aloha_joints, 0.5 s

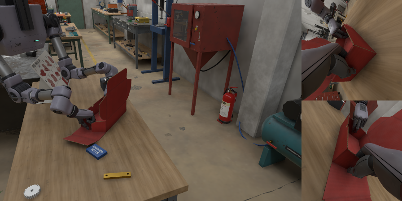R joints 21 -4 84 36 -85 -72, 554 -119 801, 15 9 -99, 27 95 13, 0, tips 15 39 124, 21 50 125, 5 53 125, -12 44 56, -27 35 61. L joints 16 -4 94 36 -82 -91, 556 134 818, 44 -4 -90, -5 100 -7, 3, tips 12 -36 125, 21 -54 125, 5 -54 124, -12 -43 56, -28 -40 50. Torso joints 455. Base. Camera 1231 -862 1447, -35 82 -45, 92 39 1
[0.271, -0.070, 1.640, 0.621, -1.433, -1.586, 0.03, 0.012, -0.036, 0.125, 0.021, -0.054, 0.125, 0.005, -0.054, 0.124, -0.012, -0.043, 0.056, -0.028, -0.040, 0.050, 0.372, -0.075, 1.462, 0.627, -1.481, -1.252, 0.00, 0.015, 0.039, 0.124, 0.021, 0.050, 0.125, 0.005, 0.053, 0.125, -0.012, 0.044, 0.056, -0.027, 0.035, 0.061, 0.455, 0.000, 0.000, 0.000]

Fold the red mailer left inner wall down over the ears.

[0.270, -0.063, 1.629, 0.645, -1.418, -1.595, 0.00, 0.022, -0.082, 0.097, 0.019, -0.031, 0.114, 0.005, -0.038, 0.113, -0.012, -0.043, 0.056, -0.028, -0.040, 0.050, 0.363, -0.076, 1.467, 0.626, -1.464, -1.263, 0.00, 0.020, 0.071, 0.109, 0.020, 0.033, 0.118, 0.005, 0.037, 0.115, -0.012, 0.043, 0.056, -0.026, 0.031, 0.066, 0.456, 0.000, 0.000, 0.000]
